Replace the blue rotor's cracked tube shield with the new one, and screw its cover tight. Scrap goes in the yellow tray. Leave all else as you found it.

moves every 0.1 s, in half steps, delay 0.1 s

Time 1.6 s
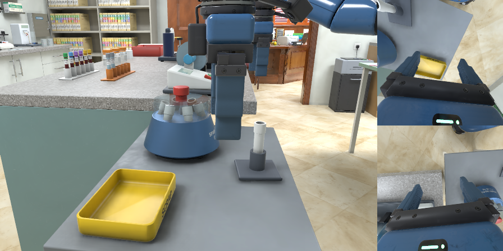C519 R549532456500600500497500400094e604496404 L512532341500600500497500400094e580487301

hold
B501497495
B502490482
B504480466
B506471452
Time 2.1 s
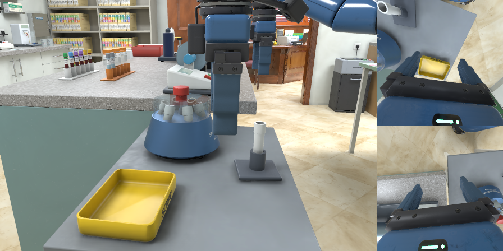C519 R555531464500600501492501400094e608496410 L512532351500600501492501400094e578487309

B507465441
B507462435
B507461434
B507464439
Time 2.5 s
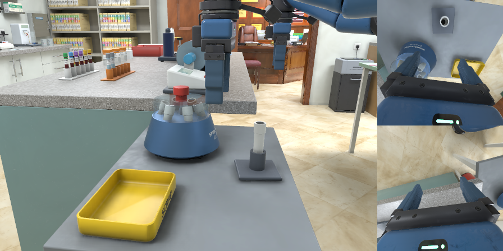C519 R580533497500600500473500404094e621496432 L517533395500600500473500404094e573487339

B506471449
B504479462
B502488478
hold
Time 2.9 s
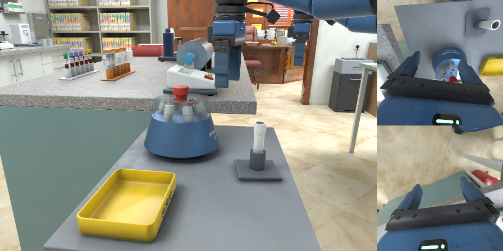C519 R599533513500600499461499408094e632496444 L524532419500600499462499408094e573487357

hold
hold
hold
hold
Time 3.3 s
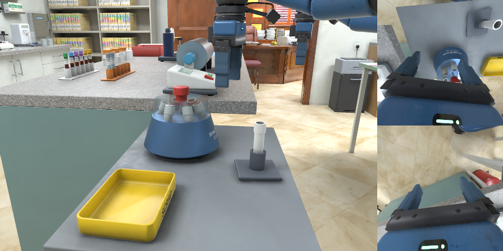C519 R598532512500600500461500408094e632496444 L524532418500600500461500408094e573487357

hold
R490500490500508500462 L505500484
R473496473502520501500 L507500458502500501500
R451492449503532502500 L510500426
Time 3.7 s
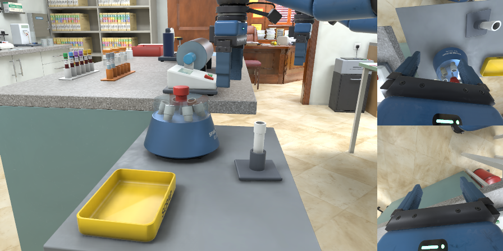C519 R596532510500600500455500411094e632497442 L525532415500600500461500408094e575490353

R436490432505544504500 L516498402502500504500
R428492426504550505500 L518498392
R428494426501552506500 L520500393500500503500
R426494428498552506500 L522500394500500503500
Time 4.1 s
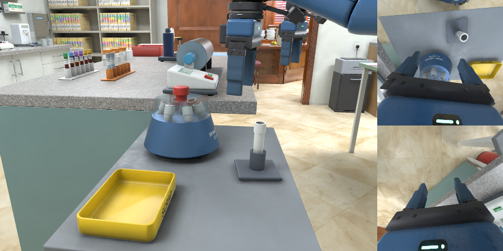C519 R581530494498600504426501433056e631498435 L529532392497600502462501408094e585497337

R425494430498552506500 L519500394500500503500
R425492427498552506500 L517500396500500503500
R423492426497552508500 L517502403500500503500
R424492424495552506500 L512502427
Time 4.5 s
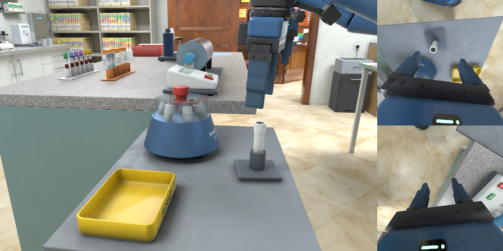C519 R564529478495600504406497467056e628498431 L533532370495600504461501408094e597500324

R426492425495552504500 L507500453
R425492427495552504500 L503500480500500500500
R424494428493552502500 L501500496
R425494427493552500500
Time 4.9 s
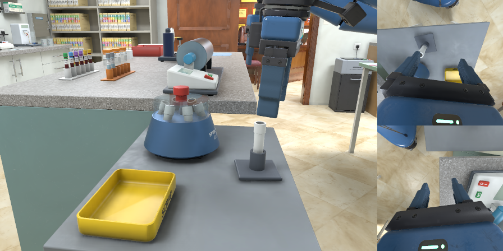C519 R548528462495600503400495506056e620497430 L534532363495600504461502408094e601501321

R425492427493552500500
R426492425496552499500
R427492424495552496500
R427490424495552496500
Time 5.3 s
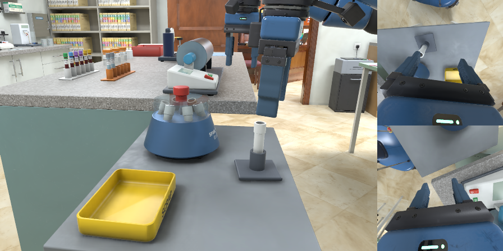C519 R532526445498600501411498545056e607493428 L534532363495600504461501408094e601501321

R428490426498552496500
R426492428498552499500
R426492428497552500500
R426492425499552502500
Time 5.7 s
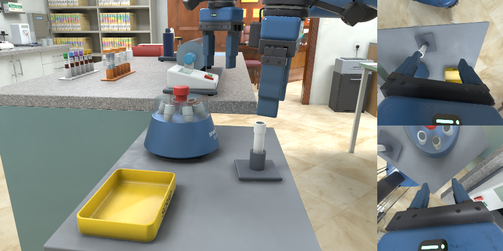C519 R516525428500600500435500576056e593485423 L534532363495600504461501408094e601501321

R428492426500552500500
R430494430499550502500
R436496438499544502500
R461506461499528502500
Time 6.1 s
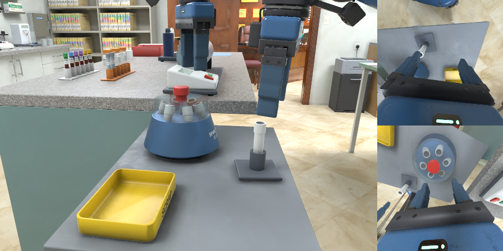C519 R501524413501600500467500595056e580474417 L534532363495600504461501408094e601501321

R485516486499512502500
R499518502
R500512503
hold
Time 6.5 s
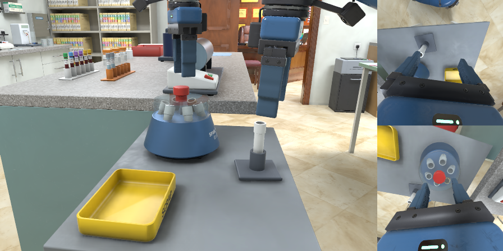C519 R499527411500600499473501596056e579473416 L534532363495600504461501408094e601501321

hold
hold
hold
R494514498503498500500
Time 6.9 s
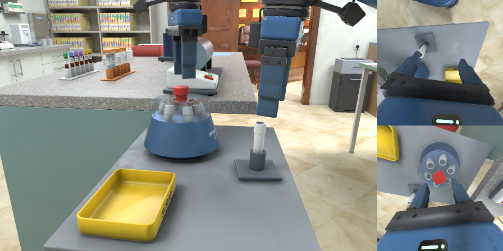C519 R499527411500600499472501596056e579473416 L534532363495600504461501408094e601501321

R489530494
R489538494
R495540496
R500532500
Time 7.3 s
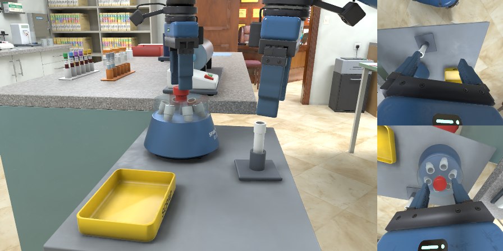C519 R497535410500600501472500596056e576471415 L534532363495600504461501408094e601501321

R500520500
R500508500
hold
R500500500500500500460
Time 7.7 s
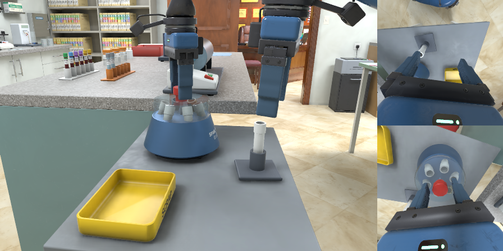C519 R497538410500600501472500596056e576470415 L534532363495600504461501408094e601501321

R500500500500500500460
R500498500500500500460
hold
R502500501500500500460
R502500501500500500465
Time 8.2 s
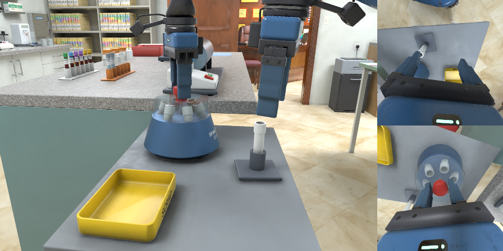C519 R497538410500600501472500596035e576470415 L534532363495600504461501408094e601501321

hold
hold
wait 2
R502500501500450500500
R502500501500400500500
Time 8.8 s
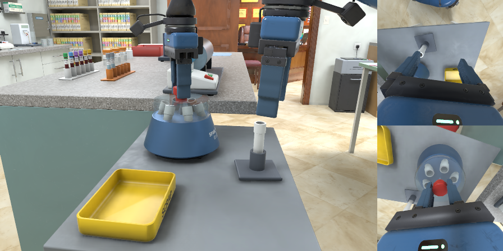C519 R497538410500600501458500591034e576470415 L534532363495600504461501408094e601501321

R502500501500382500500
R502498501500382500500
R502498501500382500500
R502498501501382498500
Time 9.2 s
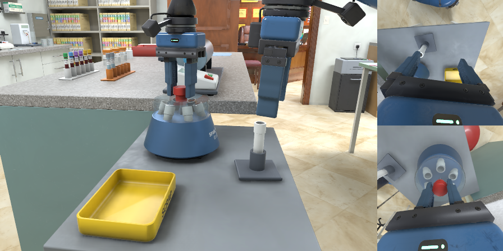C519 R497538410500600500403500523034e577471415 L534532363495600504461501408094e601501321

R502498501501384498500
R502498501501384498500
R502498501501384498500
R500498503501382498500
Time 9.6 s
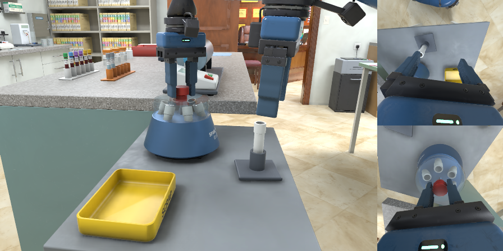C519 R497538410499600500421500439034e577471415 L534532363495600504461501408094e601501321

R500498503501382498500
R499498502501384498500
R500498500503384500500
R500498500503384500500
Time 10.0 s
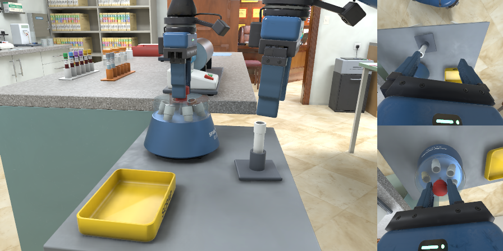C519 R497538410500600500498500400034e577471415 L534532363495600504461501408094e601501321

R500496500503382500500
R500496500503382500500
R500496500503384500500
R500496500503384500500
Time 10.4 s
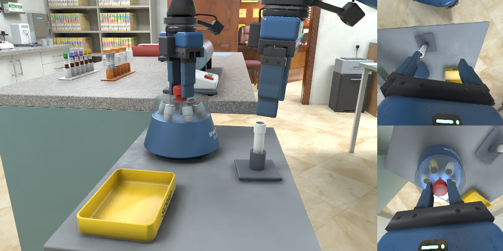C519 R497538410500600500577500436034e576471415 L534532363495600504461501408094e601501321

R500496500502382501500
R500496500502382501500
R500496500500384500500
R500496500500384500500
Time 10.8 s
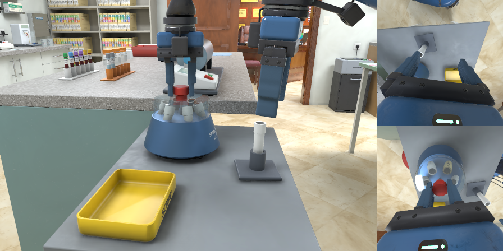C519 R497538410500600501598500521034e576471415 L534532363495600504461501408094e601501321

R501496498500382500500
R501496498500382500500
R501494498500384500500
R503494500500392500500
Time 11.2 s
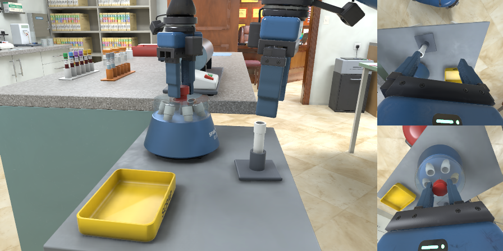C519 R497538410500600500545500589034e577471415 L534532363495600504461501408094e601501321

R503494500500434500500
R503494500500478500500
R503494500500496500500
hold
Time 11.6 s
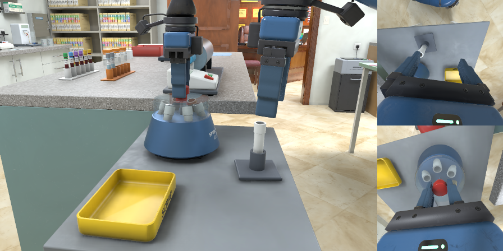C519 R497538410500600500516500599034e577471415 L534532363495600504461501408094e601501321

R503494500500500500510
R503494500500500500508
hold
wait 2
R503500500
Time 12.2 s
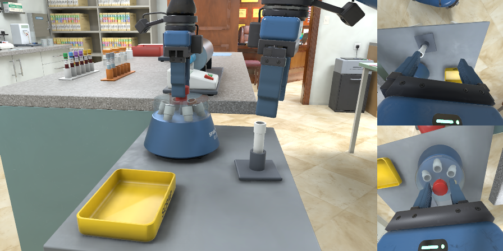C519 R497537410499600500516500599042e577471415 L534532363495600504461501408094e601500321

R500502500501508498500
R499502502500550500500
R500502500500594500500
R500502500500614500500
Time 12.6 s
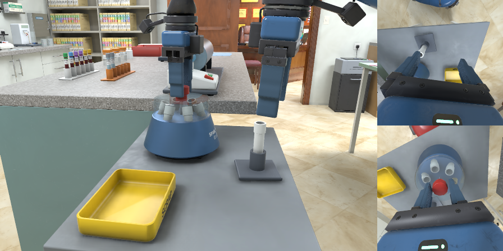C519 R497537410500600501551499586042e577471415 L534532363495600504461501408094e601501321

R500500500500618500500
R502500501499616502500
R500500500499616502500
R501500498500618500500
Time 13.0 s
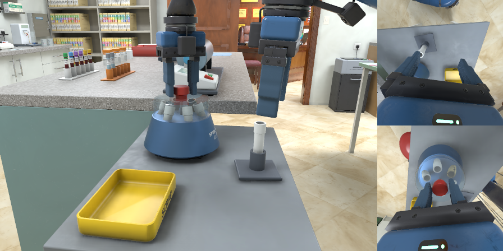C519 R497538410500600500599500514042e577471415 L534532363495600504461501408094e601501321

R500498500500618500500
R500500500500618500500
R500500500500618500500
R500500500500616500500
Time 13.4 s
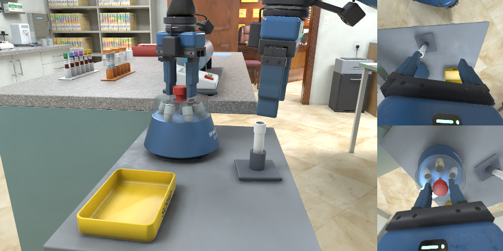C519 R497538410500600500572500431042e576471415 L534532363495600504461501408094e601501321

R500500500500616500500
R500500500500618500500
R500500500500618500500
R501500498500618503500
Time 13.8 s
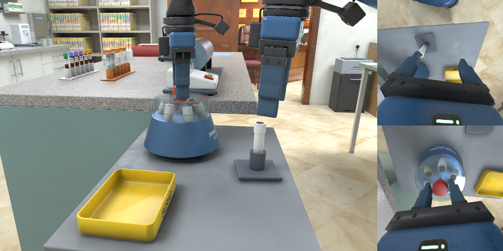C519 R497538410500600500491500400042e576470415 L534532363495600504461501408094e601501321

R501498498500616503500
R502500501500616500500
R502500501500618500500
R500500500499618502500
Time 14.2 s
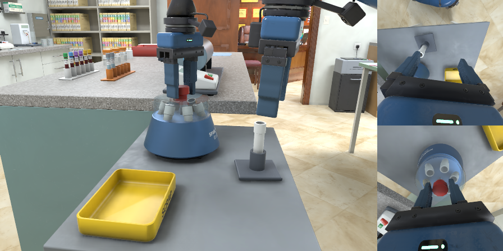C519 R497538410500600501417501445042e576471415 L534532363495600504461501408094e601501321

R500500500499618502500
R500500500500616500500
R500500500500608500460
R500498500499568502460
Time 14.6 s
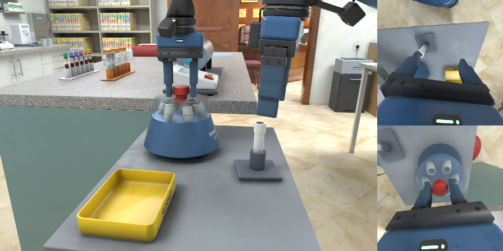C519 R497538410500600501404500528042e576470415 L534532363495600504461501408094e601501321

R500500500500524500460
R500500500500504500464
R500500500500492500500
R500500500500450500500
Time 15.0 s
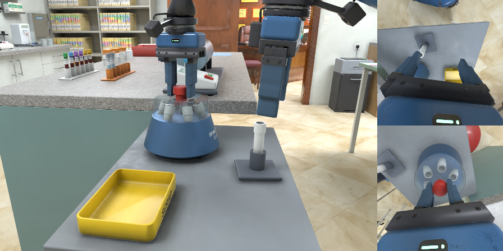C519 R497538410500600500407500536034e576470415 L534532363495600504461501408094e601501321

R500498500500404500500
R500498500500386500500
R500498500500384500500
R500498500500384500500
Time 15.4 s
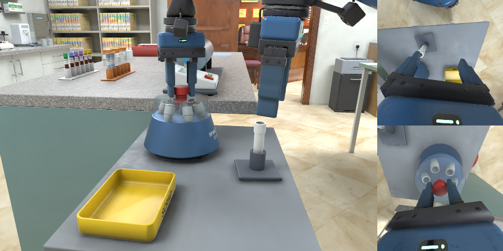C519 R497538410500600500409500458034e577471415 L534532363495600504461501408094e601501321

R500498500501382498500
R500498500501384498500
R502498501501384498500
R502498501501382498500
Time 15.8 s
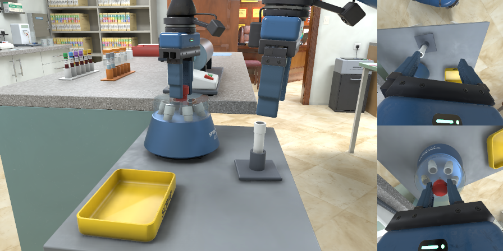C519 R497538410500600500476500403034e577471415 L534532363495600504461501408094e601501321

R502496501501382498500
R502496501503384500500
R502496501502384501500
R502496501502382501500
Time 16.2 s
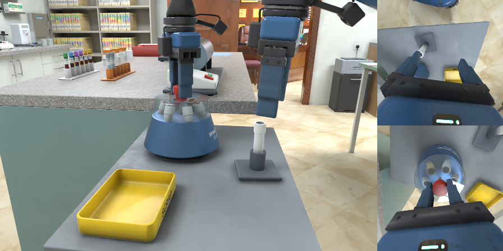C519 R497538410500600500561500421034e577471415 L534532363495600504461501408094e601501321

R502496501503382500500
R502496501503384500500
R502496501502384501500
R502496501500382500500
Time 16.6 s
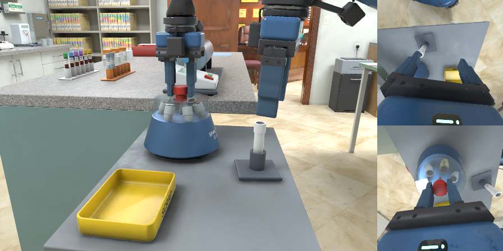C519 R497538410500600500600500498034e577471415 L534532363495600504461501408094e601501321

R502496501500382500500
R500494500500384500500
R500494500500384500500
R500494500500382500500
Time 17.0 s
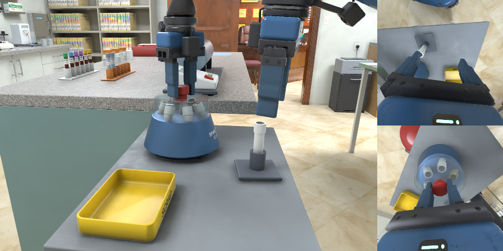C519 R497538410500600500564500577034e577471415 L534532363495600504461501408094e601501321

R500494500500390500500
R500494500500434500500
R500494500500478500500
hold
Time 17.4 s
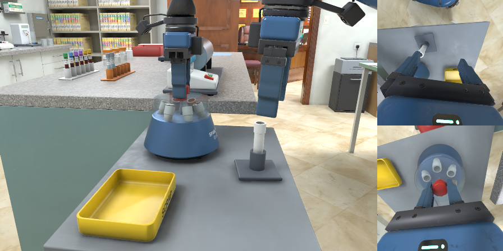C519 R497538410500600500517500599034e577471415 L534532363495600504461501408094e601501321

hold
R500494500500500500510
R500494500500500500508
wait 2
R504502501501508498500
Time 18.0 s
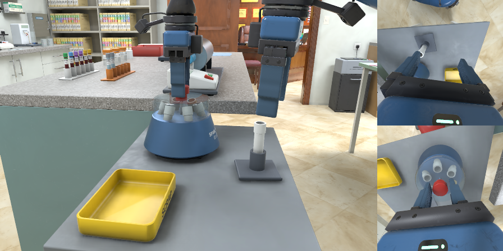C519 R497537410500600500516500599044e576471415 L534532363495600504461501408094e601500321

R503502500500550500500
R500502500500594500500
R502502501500612500500
R502500501500616500500
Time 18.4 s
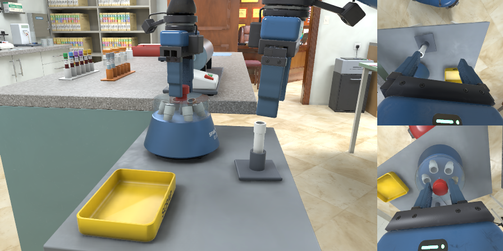C519 R497537410500600500560500580042e577471415 L534532363495600504461501408094e601501321

R501500498500618500500
R501500498500618500500
R500500500500618500500
R500500500500618500500
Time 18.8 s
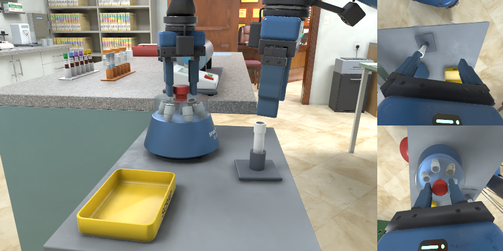C519 R497537410500600500600500503042e576471415 L534532363495600504461501408094e601501321

R500500500502616501500
R500500500502618501500
R500498500499618502500
R500498500499618502500
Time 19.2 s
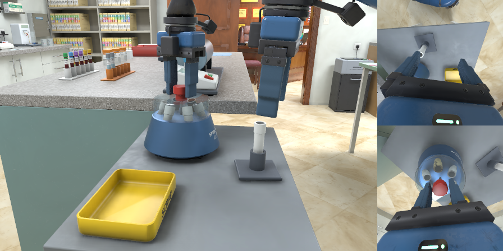C519 R497537410500600501564501423042e576471415 L534532363495600504461501408094e601501321

R502500501500616500500
R500500500500616500500
R500500500499618502500
R501500498499618502500
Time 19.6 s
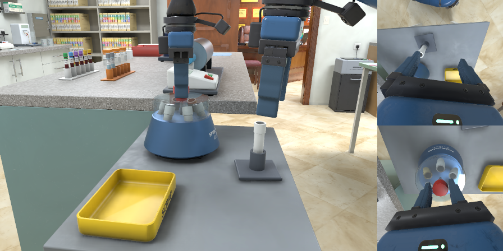C519 R497537410500600501480501402042e577471415 L534532363495600504461501408094e601501321

R500500500500616500500
R500500500500618500500
R500500500499618502500
R500500500499616502500
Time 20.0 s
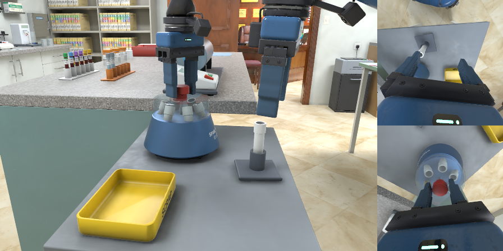C519 R497538410500600501411500455042e576471415 L534532363495600504461501408094e601501321

R500500500500616500500
R500500500500610500460
R501500498500568500460
R503498500500524500460
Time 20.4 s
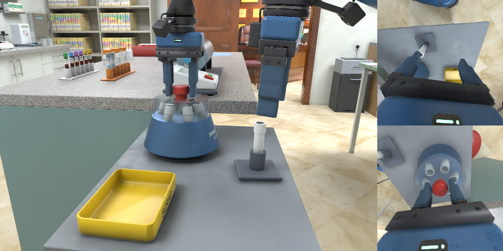C519 R497538410500600500406500534042e576470415 L534532363495600504461501408094e601501321

hold
R500500500
R500500500500498500490
R500500500500490500490
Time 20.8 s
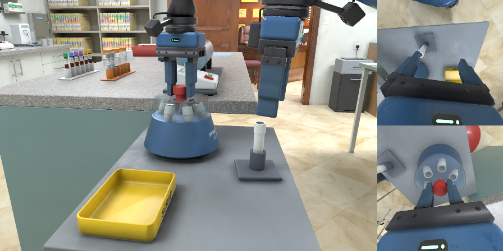C519 R497538410500600500408500538034e576471415 L534532363495600504461501408094e601501321

R500500500500450500490
R500500500500406500500
R500500500500386500500
R500498500500384500500
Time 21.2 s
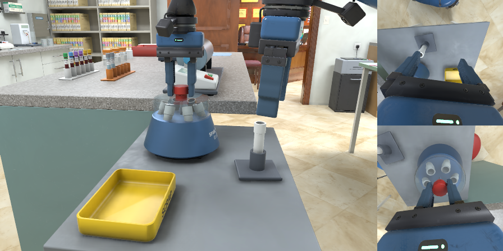C519 R497538410500600500400500490034e577471415 L534532363495600504461501408094e601501321

R500498500501384498500
R500498500501384498500
R500498500501382498500
R502498501501382498500
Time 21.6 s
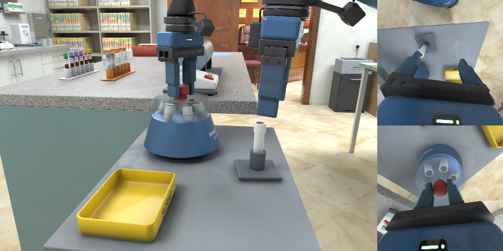C519 R497538410500600500445500416034e577471415 L534532363495600504461501408094e601501321

R502498501501384498500
R502498501503384500500
R500498500503382500500
R500498500503384500500
